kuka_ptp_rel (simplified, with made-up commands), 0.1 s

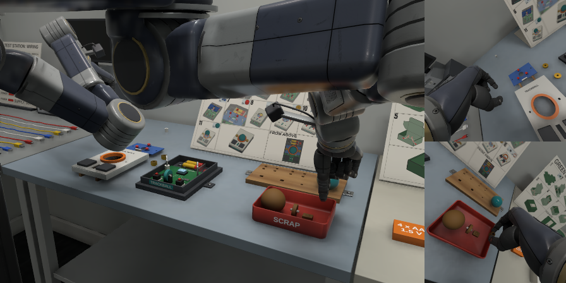R joints 102 97 -109 122 67 -36 30, 374 -371 73, 0 0 -100, 100 1 0, 2, tips 15 34 124, 16 57 126, 7 45 62, -10 43 56, -22 42 51. L joints -29 57 60 118 -31 -110 -52, 457 286 153, 0 0 -100, -100 -1 0, 11, tips 15 -29 124, 15 -65 126, 7 -43 74, -10 -40 66, -22 -39 60. Torso joints 519. Base. Camera -270 -466 382, 83 45 -32, 48 -88 0

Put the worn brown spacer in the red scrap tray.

R: PTP_REL {A1 -0.21, A2 -1.38, A3 -0.98, A4 -0.32, A5 -2.07, A6 0.01, A7 0.65}
R: GRIP(0.0)
L: GRIP(11.2)
